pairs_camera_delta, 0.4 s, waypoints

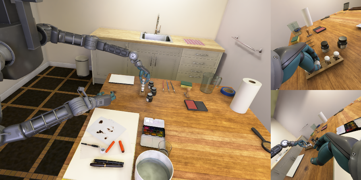R -169 21 974, 2 -29 96, 100 10 0, 35, tips 15 21 124, 23 71 125, 7 72 125, -10 40 66. L 66 -65 1306, -12 95 29, -98 -15 9, 12, tips 15 -32 124, 24 -60 126, 6 -59 125, -10 -43 56. Base. Camera 1594, 8 -84 -53

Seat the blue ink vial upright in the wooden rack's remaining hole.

R: position x=+0 y=+0 z=+0 grip=-1 thumb thumb_x=+0 thumb_y=+0 thumb_z=+0 index index_x=+0 index_y=+0 index_z=+0 middle middle_x=+0 middle_y=+1 middle_z=+0 ring ring_x=+0 ring_y=+0 ring_z=+0 | L: position x=+0 y=+0 z=+0 rotation rx=+0.3 ry=-0.2 rz=+0.2 grip=+1 thumb thumb_x=+0 thumb_y=+2 thumb_z=+0 index index_x=+0 index_y=-2 index_z=+0 middle middle_x=+0 middle_y=-2 middle_z=+0 ring ring_x=+0 ring_y=+1 ring_z=+1 | base forward=+0 left=+0 turn_left=+0.0
